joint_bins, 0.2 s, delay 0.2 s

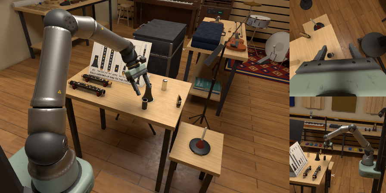R joints -26 37 -35 94 -14 62 111, 556 -106 914, -14 -53 -83, -96 29 -3, 73. Torso joints 431. Base. Camera -228 -403 1467, 77 28 -58, 38 -92 6

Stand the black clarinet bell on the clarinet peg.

122 138 132 114 110 112 110 144 128 128 128 128
